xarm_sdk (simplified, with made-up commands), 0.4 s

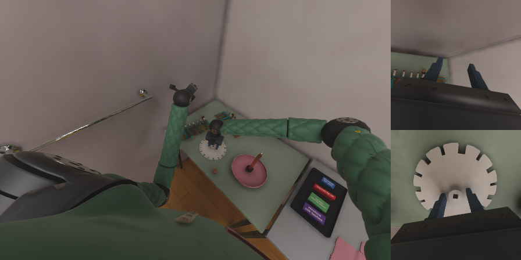R 645 107 783, -1 -1 -100, -8 -100 1, 47. L 776 324 1102, 91 18 -37, 41 -55 73, 60. Base. Camera 135 31 1565, 59 25 -77, 38 -92 0
right.set_servo_cartesian([644.8, 107.0, 783.4, 179.5, 0.3, -4.4])
right.set_gripper_position(364)
left.set_servo_cartesian([776.3, 323.6, 1102.3, 117.1, -34.8, 84.9])
left.set_gripper_position(462)
base.move(0.0, 0.0, 0.0)

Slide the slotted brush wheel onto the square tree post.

right.set_servo_cartesian([645.1, 106.9, 781.8, 179.7, -0.1, -4.5])
right.set_gripper_position(202)
left.set_servo_cartesian([776.4, 323.5, 1102.3, 117.1, -34.9, 84.9])
